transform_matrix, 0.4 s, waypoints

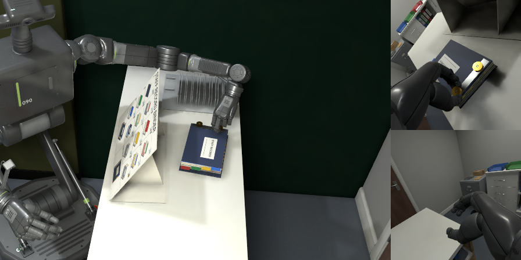R 589 -206 201, 46 71 -53, 89 -35 29, 35, tips 15 22 124, 24 72 125, 7 72 125, -10 40 66, -21 39 60. L 431 562 55, 1 0 -100, -39 92 0, 15, tips 12 -32 124, 23 -59 124, 6 -63 125, -10 -43 56, -22 -42 51. Base. Camera 1427 -524 1383, -53 51 -68, 63 77 9
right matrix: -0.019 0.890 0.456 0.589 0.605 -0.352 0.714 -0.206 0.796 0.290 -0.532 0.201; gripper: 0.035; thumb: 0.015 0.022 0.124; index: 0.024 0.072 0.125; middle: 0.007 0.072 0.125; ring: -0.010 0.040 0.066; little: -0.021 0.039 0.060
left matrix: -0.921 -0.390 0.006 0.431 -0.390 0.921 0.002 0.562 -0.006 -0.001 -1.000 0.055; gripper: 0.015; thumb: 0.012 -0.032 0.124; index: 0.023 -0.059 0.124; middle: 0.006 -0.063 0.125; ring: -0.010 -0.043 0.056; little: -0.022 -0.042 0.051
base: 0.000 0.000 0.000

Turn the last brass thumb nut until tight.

right matrix: -0.019 0.890 0.456 0.589 0.604 -0.354 0.714 -0.206 0.797 0.289 -0.531 0.201; index: 0.023 0.072 0.125; ring: -0.010 0.041 0.065
left matrix: -0.920 -0.391 0.003 0.446 -0.391 0.920 -0.001 0.545 -0.002 -0.002 -1.000 0.056; gripper: 0.000; thumb: 0.009 -0.058 0.113; index: 0.022 -0.051 0.121; middle: 0.006 -0.048 0.119
